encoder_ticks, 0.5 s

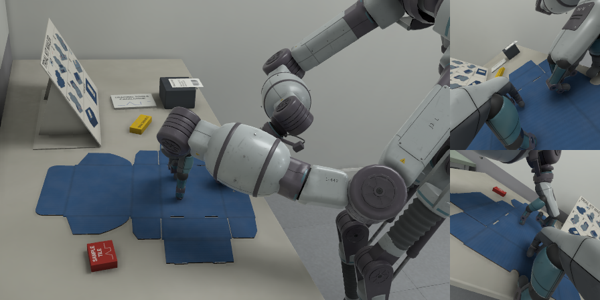R joints 59 22 -78 113 3 -91 78, 564 97 3, 9 0 -100, 100 0 9, 31, tips 24 22 134, 25 92 135, 8 54 93. L joints 58 28 -39 80 75 -80 -61, 725 116 23, 1 0 -100, -4 100 0, 46, tips 21 -12 153, 21 -102 154, 9 -54 82. Torso joints 508. Base. Camera 819 1204 772, -16 -85 -50, -99 13 10
2724,2297,1162,3329,2082,1013,2941,31,24,22,134,25,92,135,8,54,93,2713,2367,1609,2959,2907,1143,1357,46,21,-12,153,21,-102,154,9,-54,82,508,0,0,2048

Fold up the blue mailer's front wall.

2747,2290,1183,3329,2106,997,2918,17,23,27,132,24,92,135,8,54,93,2708,2359,1603,2931,2899,1155,1337,46,21,-13,153,21,-104,154,9,-54,89,507,0,0,2048
